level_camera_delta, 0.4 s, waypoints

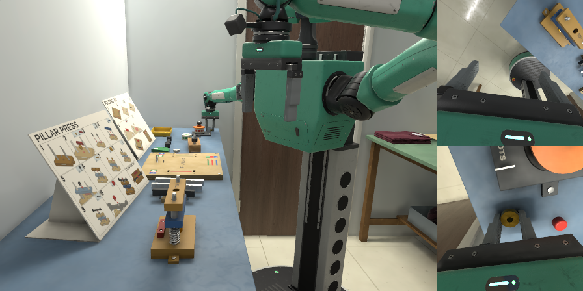R -48 417 2088, 0 100 -1, -100 0 -5, 31. L 91 83 608, 0 100 0, -54 0 84, 110. Base. Camera 431, 0 24 97, 100 -2 0

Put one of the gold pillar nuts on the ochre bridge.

R501500497500500499469 L500500499500500500500 B500500500
